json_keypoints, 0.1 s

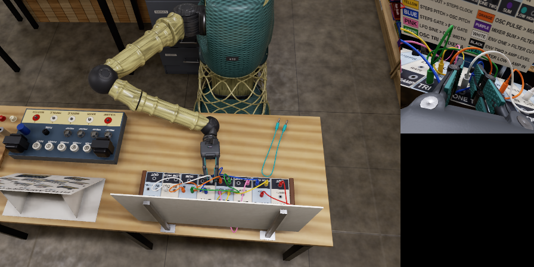R 794 -63 936, 100 10 -2, 10 -100 0, 25. Base. Camera 1233 19 2160, -46 -10 -88, -8 99 -7
{"arm": {"points": [674.2, -74.7, 937.5, 791.5, -40.9, 935.7, 795.8, -85.6, 935.5]}, "base": [0.0, 0.0, 0.000]}

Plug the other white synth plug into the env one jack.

{"arm": {"points": [674.2, -74.7, 937.1, 792.7, -53.3, 935.3, 794.6, -73.2, 935.2]}, "base": [0.0, 0.1, 0.000]}
